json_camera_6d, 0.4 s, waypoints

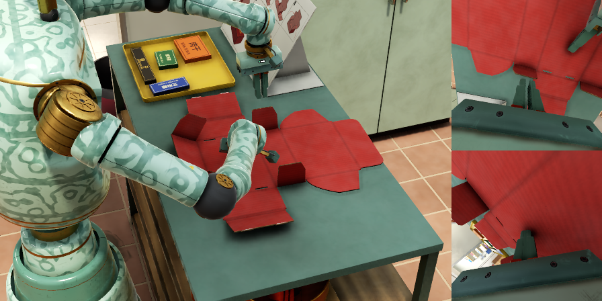R 16 10 1924, -16 19 97, -12 97 -21, 0. L 93 -153 1957, 7 81 59, -96 21 -17, 7. Base. Camera 1228, -2 -78 -63
{"right": {"position": [0.016, 0.010, 1.924], "rotation": [0.981, 0.144, 0.131, -0.115, 0.972, -0.206], "gripper": 0.000}, "left": {"position": [0.093, -0.153, 1.957], "rotation": [0.266, 0.551, -0.791, -0.961, 0.214, -0.174], "gripper": 0.007}, "base": [0.000, 0.000, 0.000]}

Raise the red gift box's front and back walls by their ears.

{"right": {"position": [0.015, 0.014, 1.928], "rotation": [0.980, 0.146, 0.135, -0.115, 0.970, -0.214], "gripper": 0.000}, "left": {"position": [0.155, -0.150, 1.981], "rotation": [0.264, 0.538, -0.800, -0.961, 0.221, -0.168], "gripper": 0.008}, "base": [0.000, 0.000, 0.000]}
